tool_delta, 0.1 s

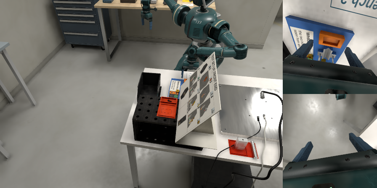R 17 754 1709, 0 100 0, 55 0 -84, 110. L 327 945 1194, -5 97 -25, 97 -1 -24, 96. Base. Camera 1022, -3 68 73, 100 4 0

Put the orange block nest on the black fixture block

L502502513500500500496
